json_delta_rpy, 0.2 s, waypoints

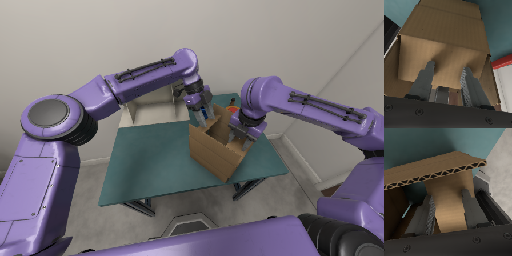R 359 -214 181, 0 -1 -100, -78 -63 1, 45. L 460 -118 208, -36 -33 -87, 68 -74 0, 44. Base. Head -8 50. Camera 125 -10 572, 64 -9 -77, -14 -99 0

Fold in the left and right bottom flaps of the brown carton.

{"right": {"position": {"x": 1.3, "y": 0.2, "z": -3.3}, "rotation": {"roll": 0.5, "pitch": -0.1, "yaw": -0.3}, "grip": 0.47}, "left": {"position": {"x": -7.2, "y": -10.6, "z": -23.7}, "rotation": {"roll": -6.6, "pitch": 7.4, "yaw": -0.1}}, "base": {"forward": -0.1, "left": 0.0, "turn_left": 0.0}}
